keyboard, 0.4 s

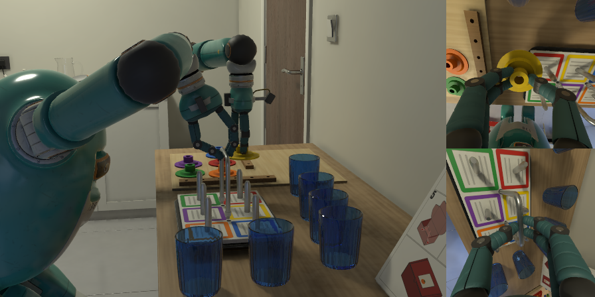R -3 266 1128, 41 91 5, 90 -41 11, 4, tips 0 -11 145, 12 10 146, -12 10 146. L 43 298 1314, 1 100 0, 13 0 -99, 21, tips 0 19 145, 12 -19 146, -12 -19 146. Base. Camera 436, 0 22 97, 100 1 0

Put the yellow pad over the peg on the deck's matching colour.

R> d2 f1 x4 L> x15
